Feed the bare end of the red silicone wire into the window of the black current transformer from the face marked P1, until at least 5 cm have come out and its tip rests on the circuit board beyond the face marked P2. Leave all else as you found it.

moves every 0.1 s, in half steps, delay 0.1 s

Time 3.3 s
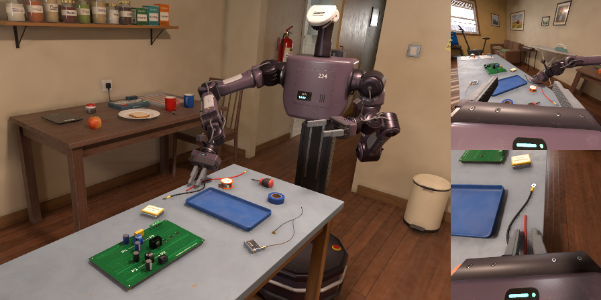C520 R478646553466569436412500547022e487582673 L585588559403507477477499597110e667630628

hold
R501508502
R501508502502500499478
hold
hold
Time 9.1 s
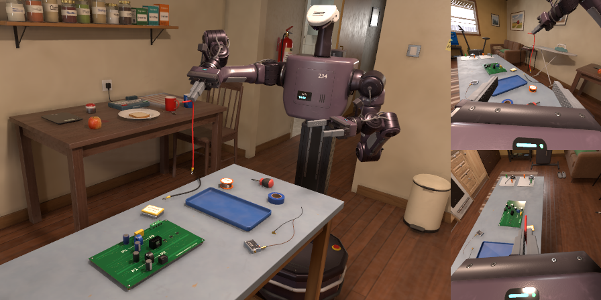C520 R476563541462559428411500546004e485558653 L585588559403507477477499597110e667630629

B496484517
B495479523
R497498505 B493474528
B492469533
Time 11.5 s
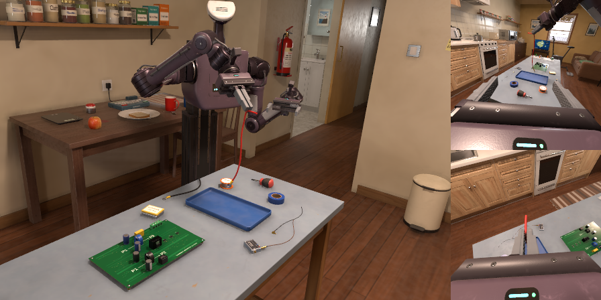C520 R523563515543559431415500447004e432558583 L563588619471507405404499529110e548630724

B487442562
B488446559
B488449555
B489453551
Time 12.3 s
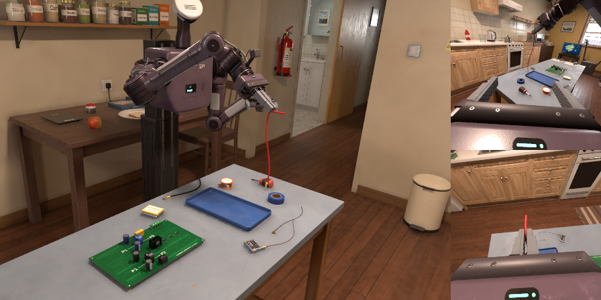C520 R541563519563559450438500422004e433557550 L544588630505507400400499495110e491630724

B494477525
B495482520
B497488514
B498493508
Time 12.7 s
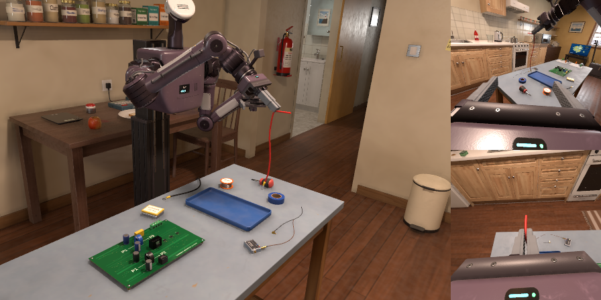C520 R544563520566559454443500418004e434557544 L540588631511507401401499489110e481630721

hold
B500496500
B500490499
B500483500
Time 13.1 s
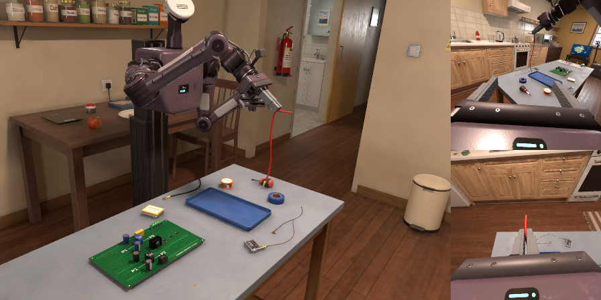C520 R544562520566559454443499418004e433557542 L539588630512507401401499488110e479630719

B500476500
B500470500
B499465500
B499461500
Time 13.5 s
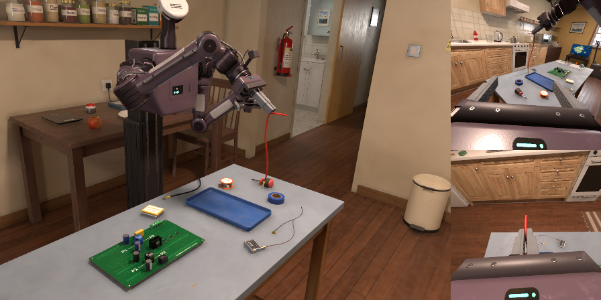C520 R536563508567559454443500418004e426558532 L532588619511507401401499488110e472630709

B499456500
B499452500
B499447500
B500443500
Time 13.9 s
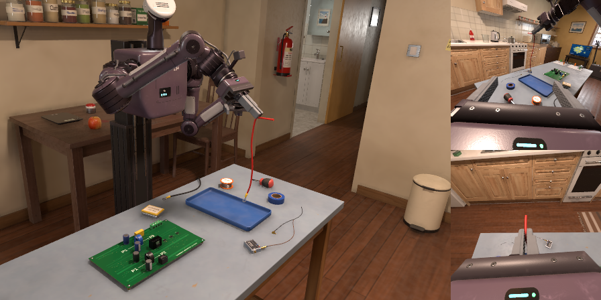C520 R524562492567559454443500418004e414558514 L519588602511507401401499488110e459630692

B500440500
B499438500
B499436501
B499435501
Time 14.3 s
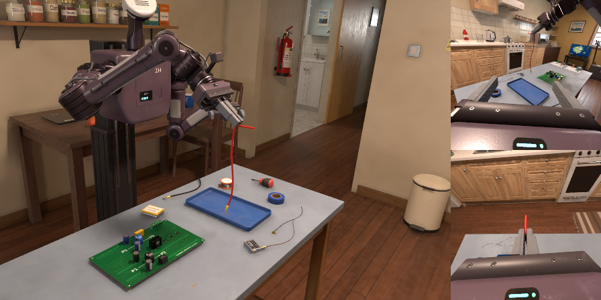C520 R508563469567559454443500418004e398558492 L503588579512507401401499488110e444630669

B499434500
B499433500
B499433500
B499433500
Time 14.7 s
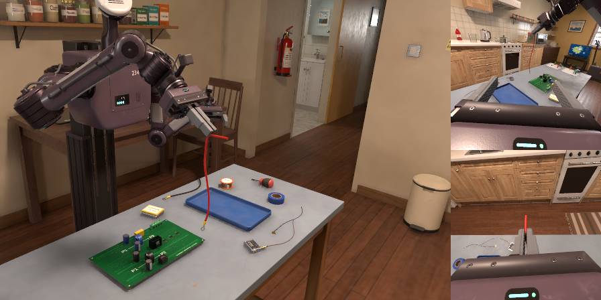C520 R491563444567559454443500418004e381558468 L486588555512507401401499488110e426630645

B499435500
B499437500
B499439500
B500442500
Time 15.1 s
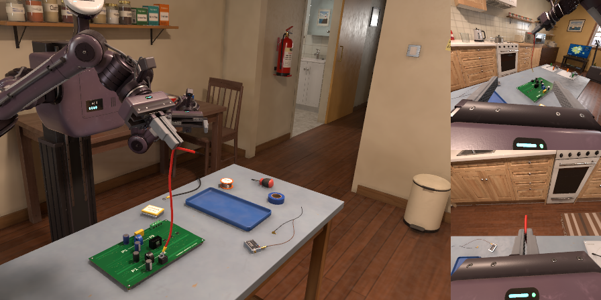C520 R475563421567559454443500418004e365558444 L470588532512507401401499488110e410630622

B500446500
B499450500
B499455500
B499459500
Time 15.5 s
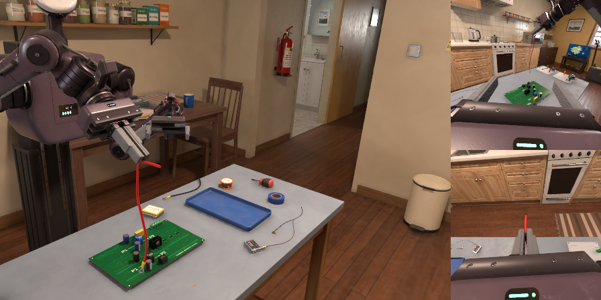C520 R463563404567559454443500418004e355558430 L458588515512507401401499488110e400630607

B500464500
B500470501
B500475500
B499481500
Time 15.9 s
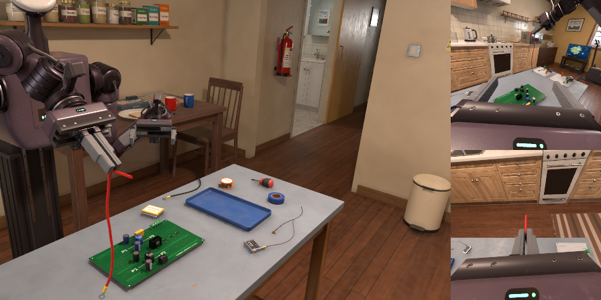C520 R454563391567559454444500417004e344557414 L449588502512507401401499488110e389630592

B500487500
B500494500
hold
hold
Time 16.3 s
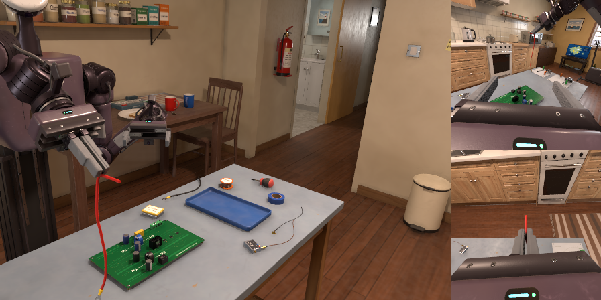C520 R452563388567559454443500418004e342557412 L447588499512507401401499488110e387630589

hold
hold
hold
hold
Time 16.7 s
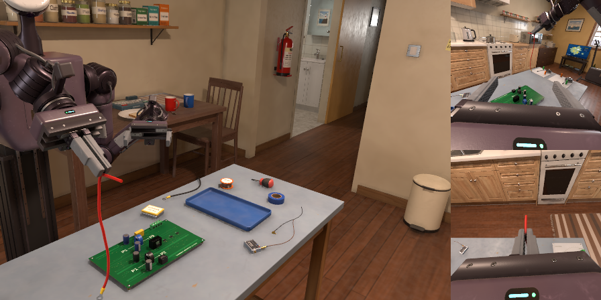C520 R452563389567559454443500418004e342558412 L447588499512507401401499488110e387630589

hold
R495502504500494500500
R487506503500486500500
R479512502500478500500
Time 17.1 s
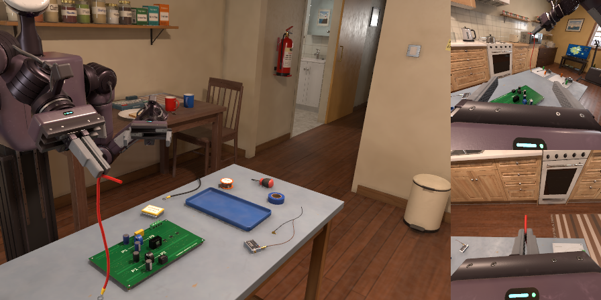C520 R451564389569559457448500415004e339559411 L447588499512507401401499488110e387630589

R471516503500472500500
R467518501500466500500
R464520501500462500500
R464522504502462499500 L500500503
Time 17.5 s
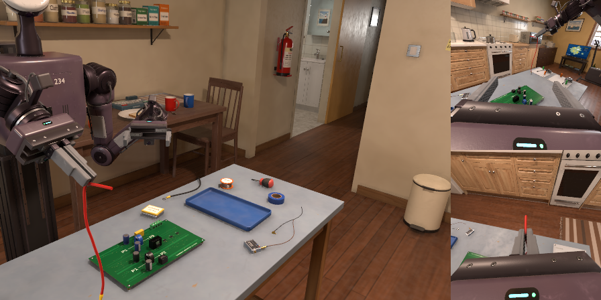C520 R444568388577559475470499405004e326562410 L447588499512507401401499488110e387630589

R464524504502462499500
R461522504500462500500
R461522504500462500500
R468528509500462500500
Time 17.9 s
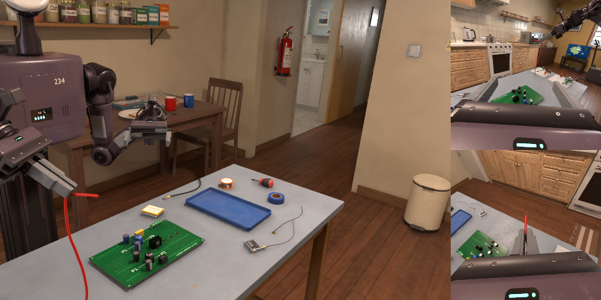C520 R436573389581559499499500400004e316563411 L447588499512507401401499488110e387630589

R475536513500462500500
R481546521500462503500
R489554527498464504500
R501566538498464504500
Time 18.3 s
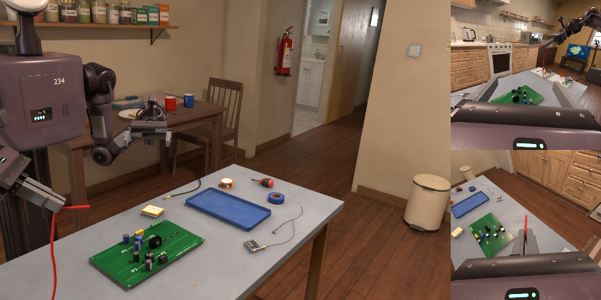C520 R432582391578559519524500403004e315564411 L447588499512507401401499488110e387630589

R509578548498462504500
R515586552497462505500
R521590556495464507500
R522592557495464507500e560506499
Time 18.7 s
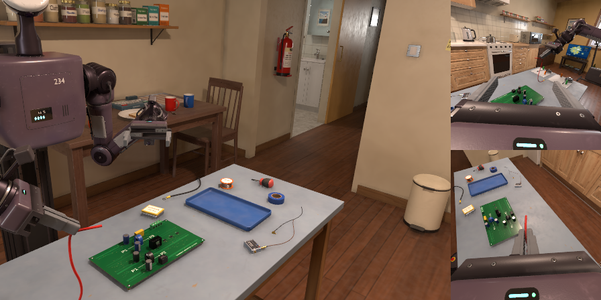C520 R434600401568563539551499414004e322567411 L447588499512507401401499488110e387630589

R522592557497464505500e561494501
R525590555497468505500e566494504
R527590553495472507500e570496509
R531586552495478504500
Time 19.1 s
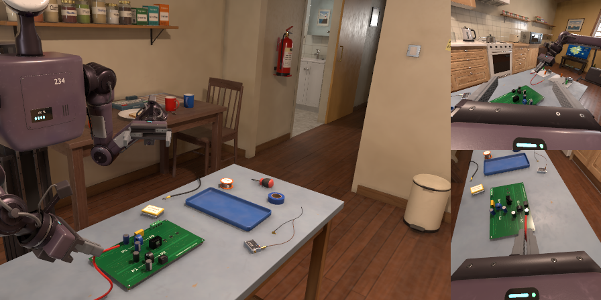C520 R440624415550567555573500432004e339568412 L447588499512507401401499488110e387630589

R533578548495484504500
R529562544497490503500
R525540536497494500500
R518524527
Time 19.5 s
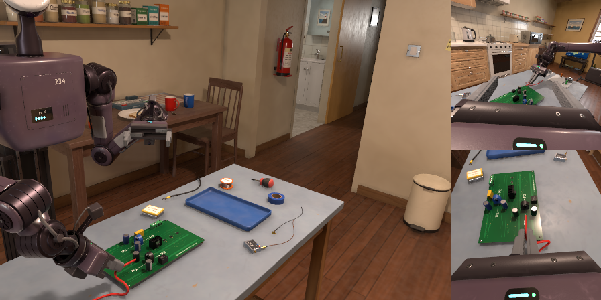C520 R447638424544569557579500439004e349572415 L447588499512507401401499488110e387630589

R514512520498500501500
R506504510
hold
hold
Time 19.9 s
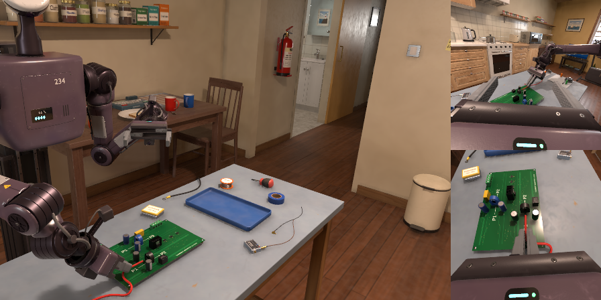C520 R449640426544570557579500439004e351573416 L447588499512507401401499488110e387630589

hold
hold
hold
R502498509
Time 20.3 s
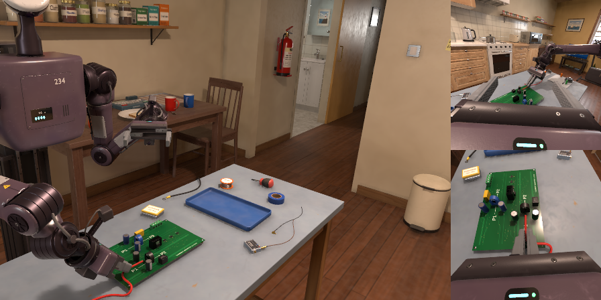C520 R449640426544570557579500439004e351573416 L447588499512507401401499488110e387630589

R506498513
R507498515
R506498513
R506498513
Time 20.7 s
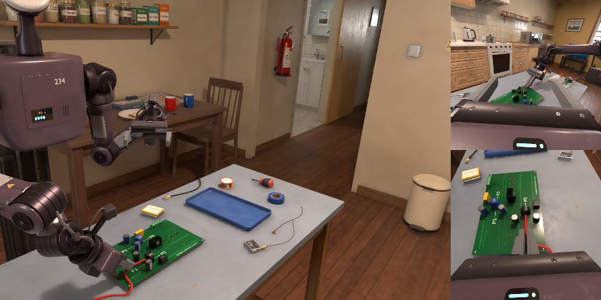C520 R451640429544570557579500439004e351573417 L447588499512507401401499488110e387630589

R505498512
R504498507
hold
hold
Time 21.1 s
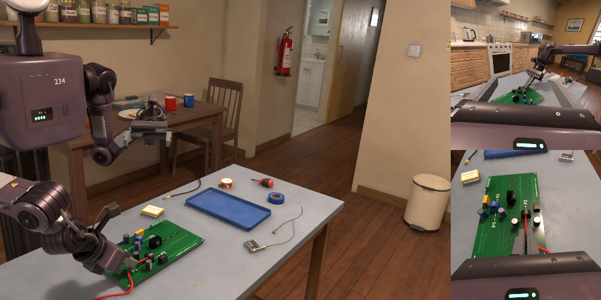C520 R452640430544570557579500439004e352573417 L447588499512507401401499488110e387630589

hold
R503500510
R513500518500502500500
R517502523
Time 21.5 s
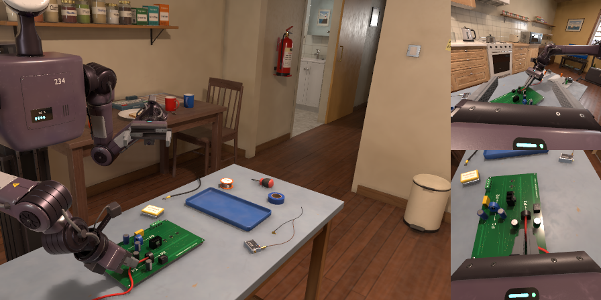C520 R453640432544570557579500439004e353574417 L447588499512507401401499488110e387630589

R515502521500502500500
R515502521
R513502518500502500500
R507500512
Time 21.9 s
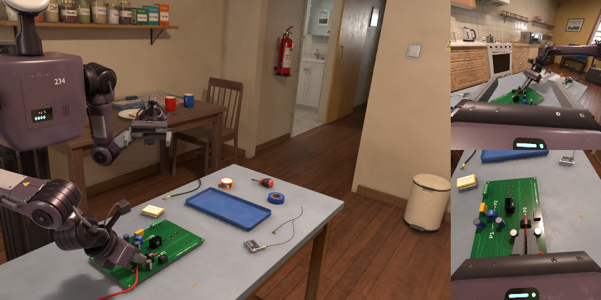C520 R457641436545570556578500438004e355575419 L447588499512507401401499488110e387630589

hold
hold
hold
hold
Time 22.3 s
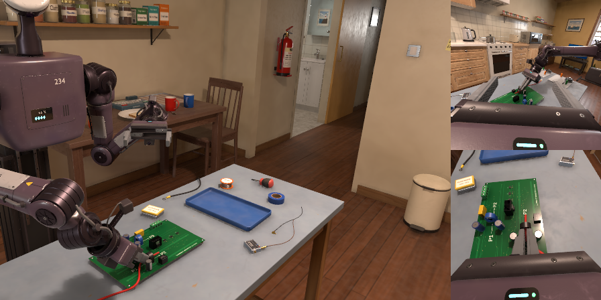C520 R457641436545570556578500438004e355575419 L447588499512507401401499488110e387630589

hold
R498500501500500500510
R498500501500500500505
R497498503
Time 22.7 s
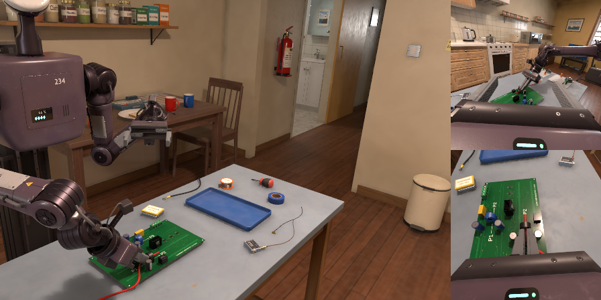C520 R457641436545570556578500438004e355575419 L447588499512507401401499488110e387630589

hold
R498494501
R498486501496500501500
R500476503493500504500
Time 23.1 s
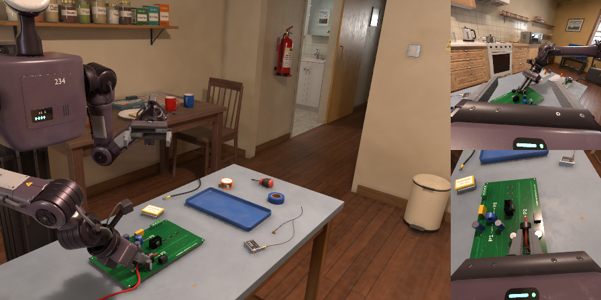C520 R457641437544571555578500437011e355575419 L447588499512507401401499488110e387630589

R500466503494500505500
R495474504494500505500
R497490503
hold
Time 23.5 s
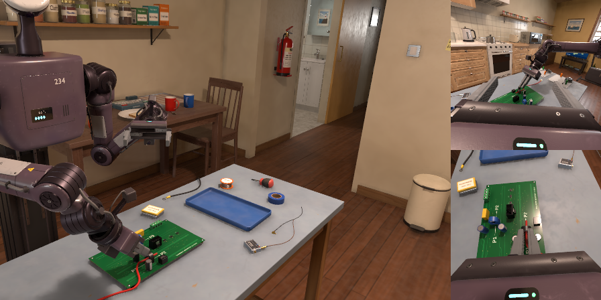C520 R457636437542574552578499437007e355572418 L447588500512507401401499488110e387630589

hold
hold
hold
hold
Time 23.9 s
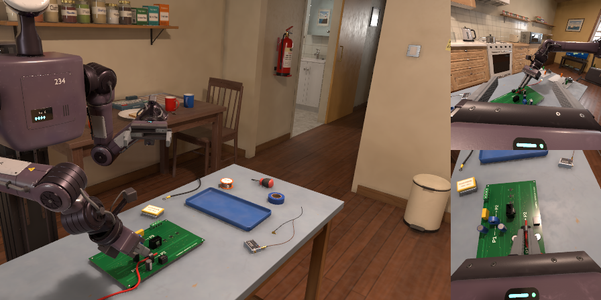C520 R457636437542574552578500437007e355572418 L447588499512507401401499488110e387630589

hold
R505500509494500505505
R511500517486500512500
R519498526482500515500
R520500530479500518500
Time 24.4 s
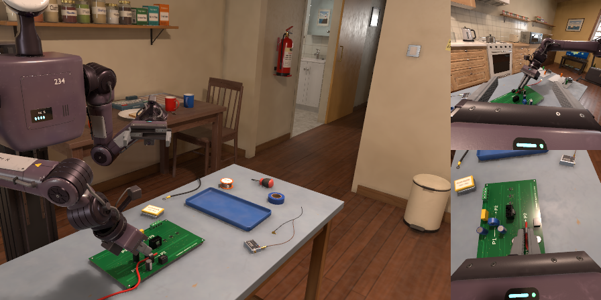C520 R459636439538580547578500437007e361569420 L447588499512507401401499488110e387630589

R519508529479500518500
R518514524482500515500
R510518515488502510500
R502518506
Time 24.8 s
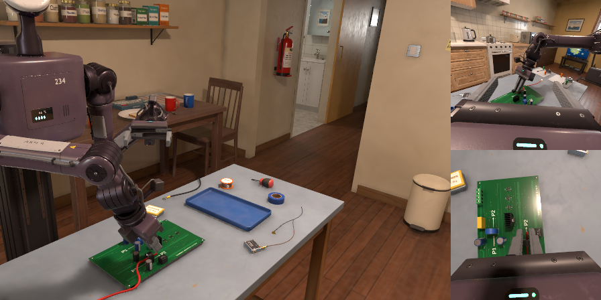C520 R464638445528590535578500438012e371566427 L447588500512507401401499488110e387630589

R497518503
R497516503
hold
R498500501
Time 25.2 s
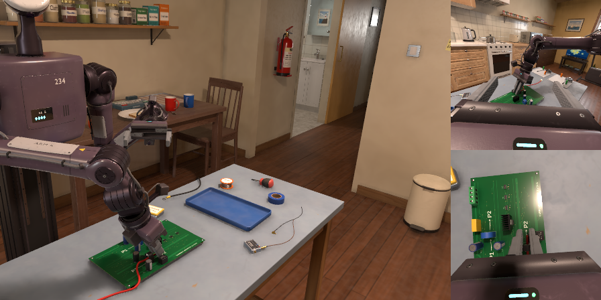C520 R464642445527590534578500437012e372567427 L447588499512507401401499488110e387630589

R498498501
hold
R498498501500498500488
hold
hold
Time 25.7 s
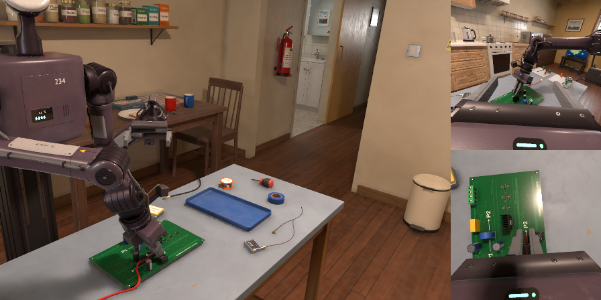C520 R464642445527590534578500438012e372567428 L447588499512507401401499488110e387630589

hold
hold
hold
hold
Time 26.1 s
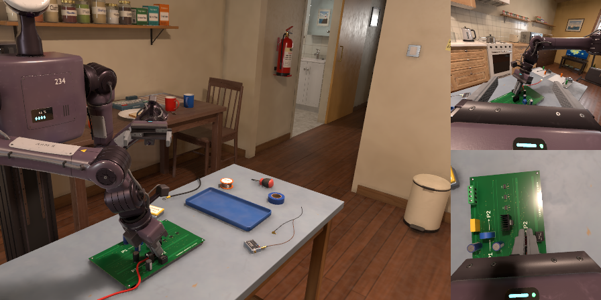C520 R464642445527590534578500438004e372567428 L447588500512507401401499488110e387630589

hold
R505498509
R511498517497500500500
R517498523496502501500
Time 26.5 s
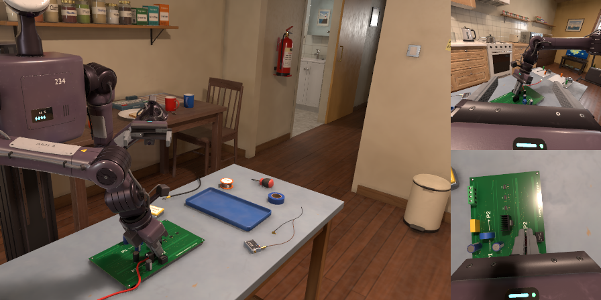C520 R465642446527590534578500438004e373567428 L447588499512507401401499488110e387630589

R518498524497502503500
R519500526497500503500
R518502524495500504500
R515504524495500504500
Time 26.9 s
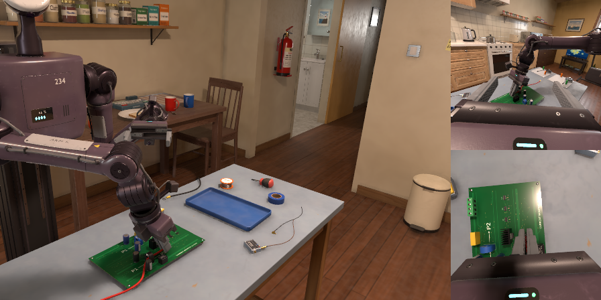C520 R469643451525592531578500437004e380566434 L447588500512507401401499488110e387630589

R515502524495500504500
R513502518494500502500
R509502514
R502500506498500501500
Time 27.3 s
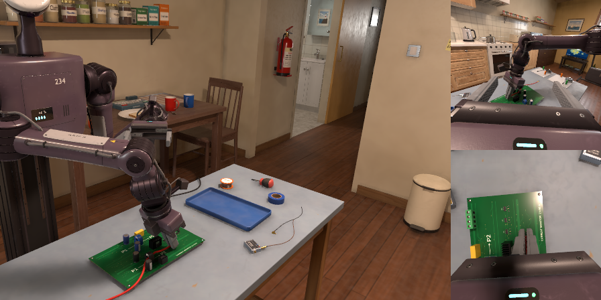C520 R473644456523593528578500437004e384565440 L447588500512507401401499488110e387630589

hold
hold
R496500501
hold
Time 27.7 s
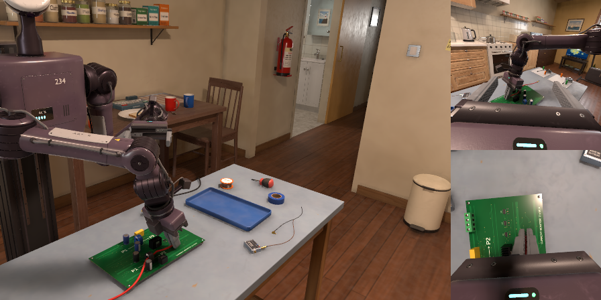C520 R474644456522594527578500437004e385565441 L447588500512507401401499488110e387630589

hold
R496498501
hold
hold
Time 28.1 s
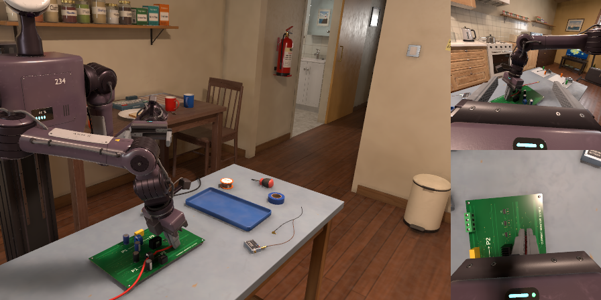C520 R473644456522594527578500437004e385565441 L447588500512507401401499488110e387630589

R494500500500500500520
hold
R497498500
hold
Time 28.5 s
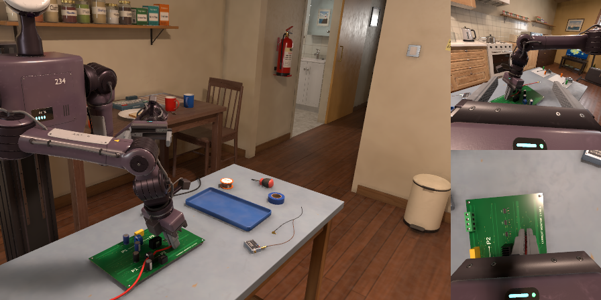C520 R473644456522594527578500437004e385565440 L447588500512507401401499488110e387630589

hold
hold
hold
R494486500503500497500
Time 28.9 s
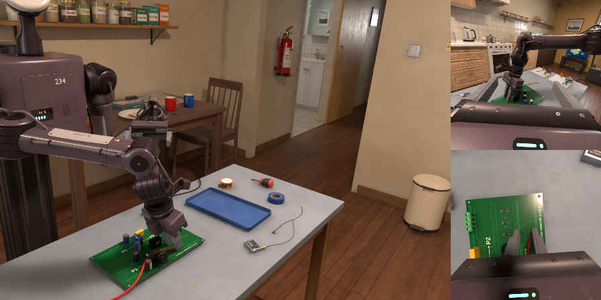C520 R473644456522594527578500437024e385565440 L447588500512507401401499488110e387630589

R492468496506500495500
R487448488509500492500
R480430483512500490500
R471418472515500487500
